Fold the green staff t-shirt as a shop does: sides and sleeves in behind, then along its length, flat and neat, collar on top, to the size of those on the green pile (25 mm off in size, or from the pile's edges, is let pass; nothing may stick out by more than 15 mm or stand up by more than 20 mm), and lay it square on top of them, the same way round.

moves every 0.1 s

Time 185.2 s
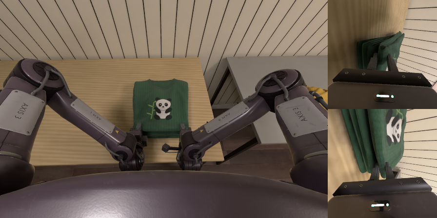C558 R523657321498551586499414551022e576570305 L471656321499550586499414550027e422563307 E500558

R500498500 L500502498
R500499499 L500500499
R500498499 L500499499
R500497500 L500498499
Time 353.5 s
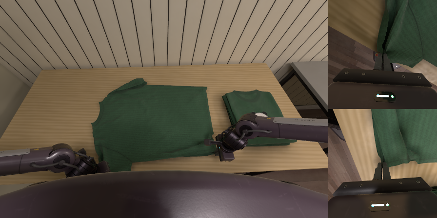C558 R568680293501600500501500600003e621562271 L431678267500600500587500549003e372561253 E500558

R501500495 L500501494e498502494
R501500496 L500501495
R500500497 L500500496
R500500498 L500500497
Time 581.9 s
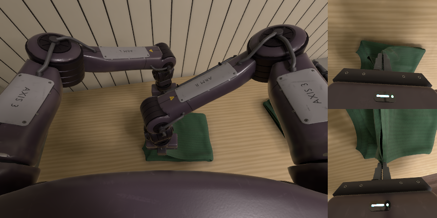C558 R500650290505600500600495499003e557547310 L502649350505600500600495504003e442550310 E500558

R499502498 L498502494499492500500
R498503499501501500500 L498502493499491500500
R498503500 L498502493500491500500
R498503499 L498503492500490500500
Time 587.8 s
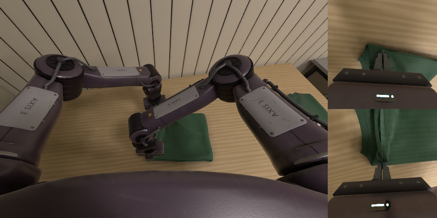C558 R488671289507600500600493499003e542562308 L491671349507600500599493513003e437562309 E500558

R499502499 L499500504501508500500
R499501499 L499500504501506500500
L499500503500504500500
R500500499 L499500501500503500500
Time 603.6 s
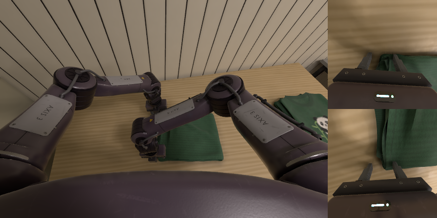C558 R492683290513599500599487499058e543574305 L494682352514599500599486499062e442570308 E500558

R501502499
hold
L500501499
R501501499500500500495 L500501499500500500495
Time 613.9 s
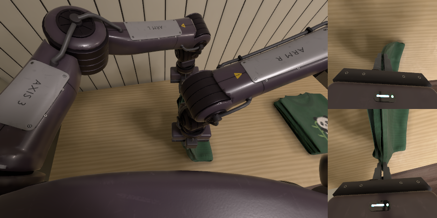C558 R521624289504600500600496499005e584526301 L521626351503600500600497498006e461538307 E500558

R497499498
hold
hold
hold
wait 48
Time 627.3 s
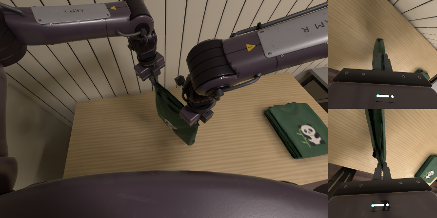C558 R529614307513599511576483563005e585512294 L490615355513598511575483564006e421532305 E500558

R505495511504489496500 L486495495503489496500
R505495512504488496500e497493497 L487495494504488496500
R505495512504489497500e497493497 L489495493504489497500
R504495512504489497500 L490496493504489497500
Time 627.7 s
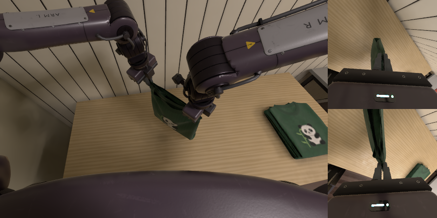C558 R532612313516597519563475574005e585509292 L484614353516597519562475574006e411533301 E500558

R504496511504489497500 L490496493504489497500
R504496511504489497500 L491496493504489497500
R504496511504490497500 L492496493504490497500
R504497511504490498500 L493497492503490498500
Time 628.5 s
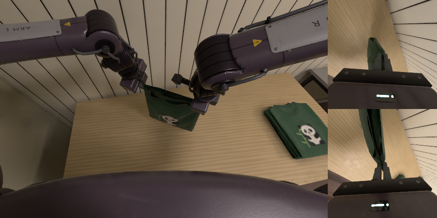C558 R535610324514593535535463586005e587508290 L477612347514593535534462586006e401535295 E500558

R503497512505488499500 L495497489505489499500
R503497512504489499500e513507498 L495497489505489499500
R503498511504489499500 L497497489504489499500
R502498511505489499500 L498498490504489499500
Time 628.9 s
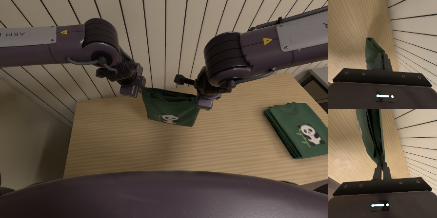C558 R536609330509590543519456588005e592510289 L475611343509590543519456588006e400533294 E500558

R501498511505490499500 L498498490504490499500e506493502
R500498511504491499500 L498498490504490499500e509487502
R500498509504491499500 L498498490504491500500e510487503
R500497508504492500500 L499498491503492500500e511489504
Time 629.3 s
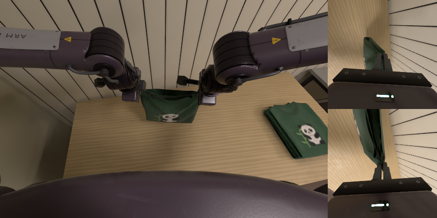C558 R536609335504587549506451587005e596511287 L474610339503587550505450587006e403528295 E500558

R500498506503493500500 L499498492503493500500e511490504
R500499505502495500500 L500499493502495500500e510491503
R500499503502496500500 L500499496502496500500e508492502
R499499502 L499499497e507494501
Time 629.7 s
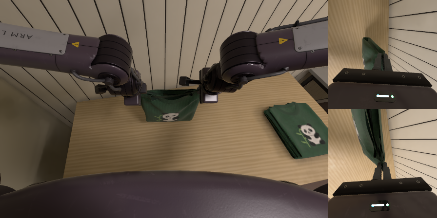C558 R536608338499585552499448585005e599513285 L474610337499585553498447585006e407524296 E500558

Le503496500
R499499499500499500500
hold
hold
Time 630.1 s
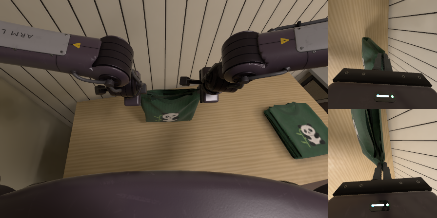C558 R536608339498585552498448585005e600513285 L474610337499585553498447585006e408523296 E500558

hold
hold
R500498498
R501498498 L501499498
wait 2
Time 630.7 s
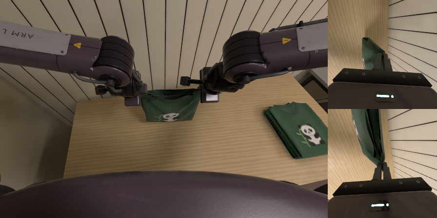C558 R536608338498585552498448585005e600513285 L475610337499585553498447585006e408523296 E500558

hold
hold
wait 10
B500499500
B499496500
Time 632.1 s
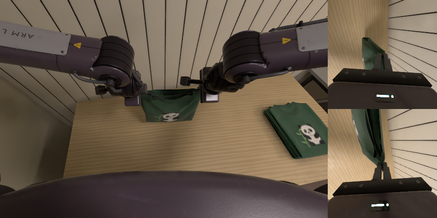C558 R537608338498585552498448585005e600513285 L475610337499585553498447585006e408523296 E500558

L500499499 B498492501
B497488501
B497484501
B496480501
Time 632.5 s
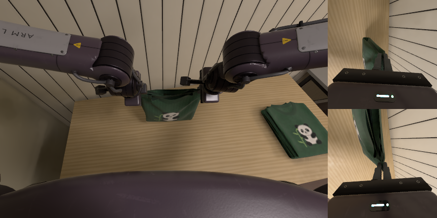C558 R537608338498585552498448585005e600513285 L475610337499585553498447585006e408523297 E500558

B495476502
L502499499500499500500 B494472502
B493468502
B493465503
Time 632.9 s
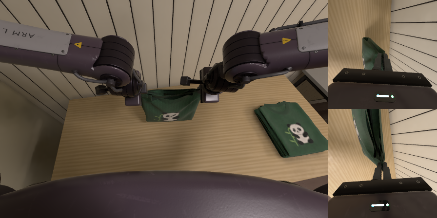C558 R537608338498585552498448585005e599513285 L475610337498585553497447585006e407523297 E500558

B492462503
B491459503
B490455503
B490452504
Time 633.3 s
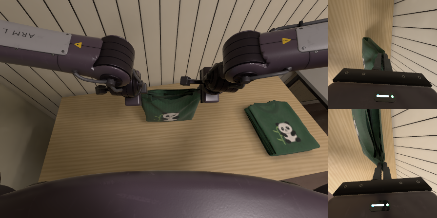C558 R537608338498585552498448585005e598513285 L475610337498585553497447585006e407523297 E500558

B490450504
B489448504
B488445504
B488442505
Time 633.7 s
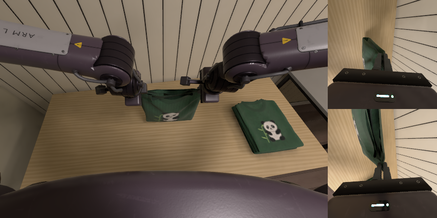C558 R537608338498585552498448585005e598513285 L475610337498585553497447585006e406523297 E500558

B488441505
B487440504
B487438504
B487437505
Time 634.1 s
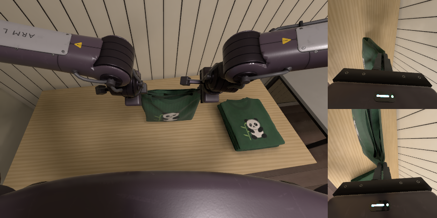C558 R537608338498585552498448585005e597513285 L475610337498585553497447585006e405523297 E500558

B487436505
B486436505
B486435505
B487435505
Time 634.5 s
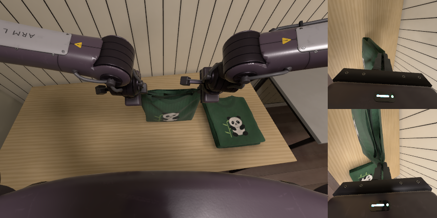C558 R536608338498585552498448585005e597513285 L475610337498585553497447585006e405523297 E500558

B487435505
B486436505
B486437505
B487437505
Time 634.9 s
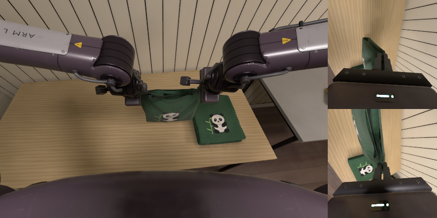C558 R536608339498585552498448585005e597513285 L475610337498585553497447585006e405523297 E500558

B488438504
B488441504
B488442504
B488444505
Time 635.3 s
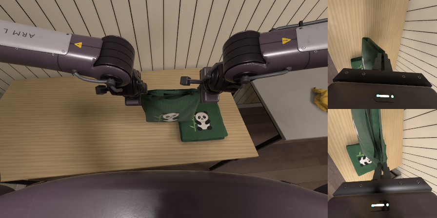C558 R536608339498585552498448585005e597513285 L474610337498585553497447585006e405523297 E500558

R498499498 B488446505
B489449504
B490451503
B490454503
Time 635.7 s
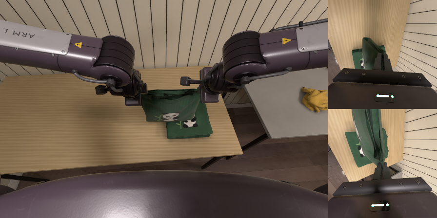C558 R536608339498585553498447585005e597513285 L474610337498585553497447585006e406523297 E500558

B491456503
B492460503
B492464503
B493467503
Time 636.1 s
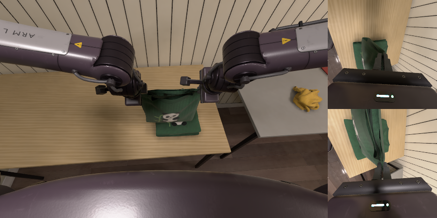C558 R536608338498585552498448585005e598513285 L474610337498585553497447585006e406523297 E500558

B494470503
B494474502
B495478501
B496482501
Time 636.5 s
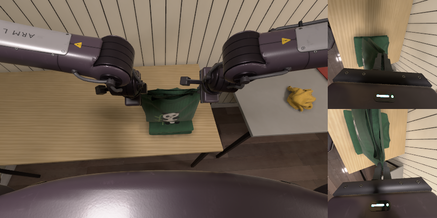C558 R536608339498585552498447585005e599513285 L474610337498585553497447585006e407523297 E500558

B497486501
B498490501
B499494501
hold
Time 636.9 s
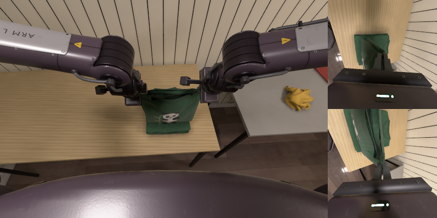C558 R536608339498585552498448585005e599513285 L474610337498585553497447585006e408523297 E500558

hold
hold
hold
hold
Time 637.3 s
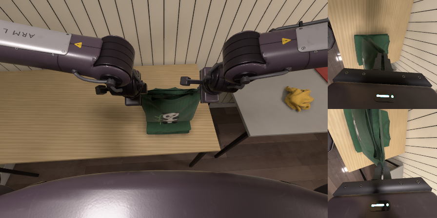C558 R537608338498585552498448585005e601513284 L475610337498585553497447585006e409523296 E500558

hold
hold
hold
hold
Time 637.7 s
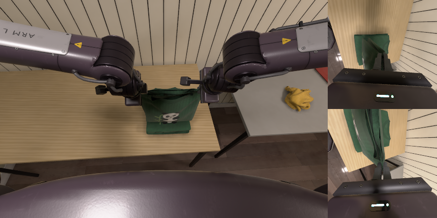C558 R536608338498585552498448585005e600513285 L475610337498585553497447585006e408523296 E500558

hold
hold
hold
R500500496 L500500496500500500500
R500500493499500499500 L499500493499501500500e501494498
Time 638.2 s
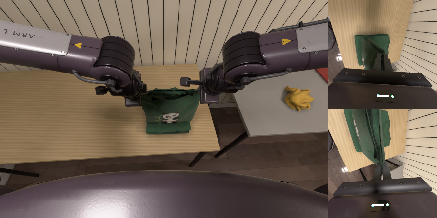C558 R536609338498585552498448585005e600513284 L475611336498585552498448585006e408523296 E500558

R500500489498500499500 L499501488497501500500e502488496
R499501485496500500500 L499501484496500500500e502492497
R499502483495500500500 L500502481496499500500e502498500
R500502482495499499500 L500502480495499500500
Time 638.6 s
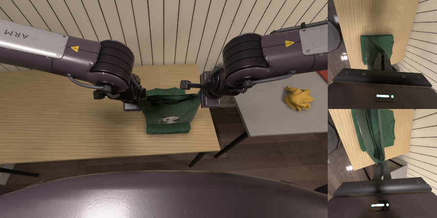C558 R536609332499588547498453588005e600513284 L474611330498588547498453588006e409519295 E500558

R500503482495499499500e504507502 L500503481494499499500
R499504483494499500500e506512503 L499504482494499499500
R499504485494499500500e505509502 L499504485494499500500
R500504488494500499500 L499504487494499500500
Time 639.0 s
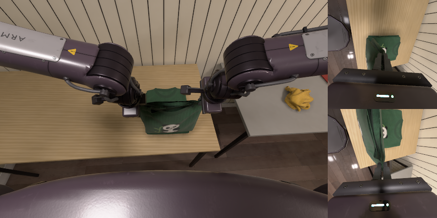C558 R536611325498592539496461592005e602516285 L474613323498592539497461592006e409520295 E500558

R500506491495500499500 L499505490495500500500
R499507493495499500500 L499507492495500500500
R499508494494499500500 L499508493494499499500
R500508495494500500500 L500508494495500499500
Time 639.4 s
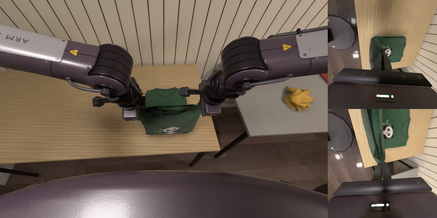C558 R536615323499595531496469595005e602517286 L474617320499595531496469595005e408522296 E500558

R499507495496500500500 L500507496496500500500
R499505496497500500500 L500506497497500500500
R500502498
R500500498 L499500498
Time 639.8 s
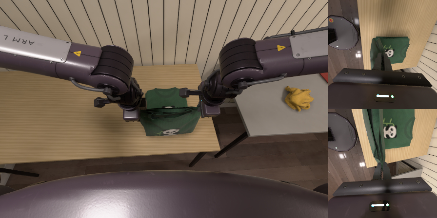C558 R536617322499596528496472596005e601518287 L474619319499596528496472596005e408523296 E500558

hold
hold
hold
L500499499
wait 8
R500502498499500499500 L500502498499499500500
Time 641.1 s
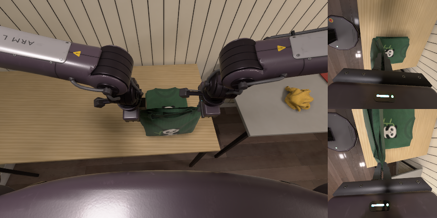C558 R536617322499596528496472596005e601518287 L474619319499596528496472596005e408523296 E500558

R500505498498500499500 L500505497498499500500
R500508498498500500500 L499508498497500500500
R500509498497500500500 L499509499497500500500
R500508501497500500500 L500508500497500500500
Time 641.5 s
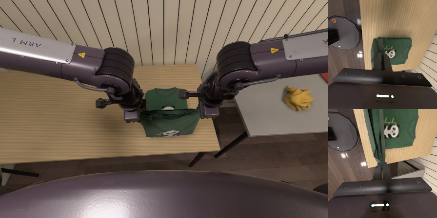C558 R536620322499597524496476597005e601520289 L474622319499597524496476597005e408525297 E500558

R499507504497500500500 L500506503497500500500
R499506508497500499500 L499506508497500499500
R499505512 L499505512498500499500
R499505515498499500500 L499505515498500500500e504501503
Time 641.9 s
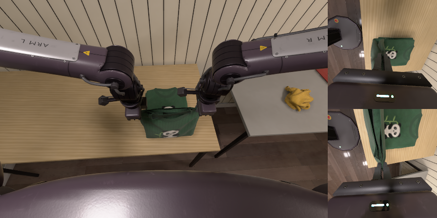C558 R536624326500598521496479598005e598522291 L474625323499598520496480598005e408528298 E500558

R499505517497500500500 L499505517497500500500
R500505519497500500500 L500505519497500500500
R500506519497500500500 L499506519497500500500
R499506519497500500500 L499507519497500500500
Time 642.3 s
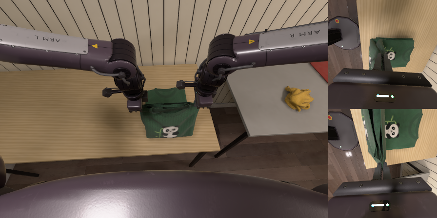C558 R536627334500599516496484599005e595524294 L474628331499599516496484599005e410529300 E500558

R499506518497500500500e487503509 L499507518498500500500
R499508516497500500500 L499508516497500500500
R499509515497500500500 L499509515497500499500
R499510515497500500500 L499510515497500499500
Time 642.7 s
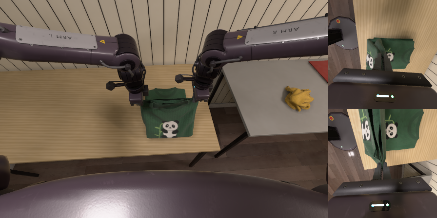C558 R535630342500599511496489599005e590525298 L473632340500599511496489599005e413532302 E500558

R499511516497500500500 L499511516497500500500
R499512517497500499500 L499512516496500500500
R499513516496499499500 L499514515496500500500e516509508
R499514515496500500500e484516511 L499514516497499500500e516508507
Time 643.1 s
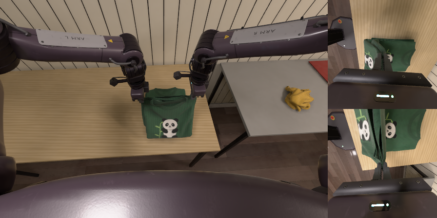C558 R535636350501600506495494600005e584530302 L473638347500600505496495600005e419536305 E500558

R499513515497500500500e486520510 L499513515497500500500
R500513515497500500500e483520510 L499513514496500500500
R500513515496500500500 L499513514496500500500
R499514515497500500500 L499513515497500499500
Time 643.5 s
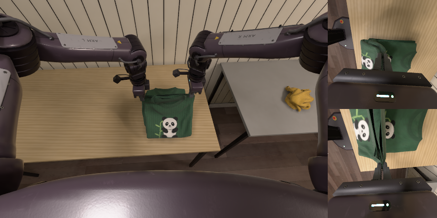C558 R535642357500600500496500600005e577537306 L473644354500600500496500600005e426540307 E500558

R499515516497500500500 L499515516497500499500
R499516517497500499500 L499516516497500500500
R499516518497500499500e467528508 L499517517497500500500
R500517516496500500500 L499517517497500500500
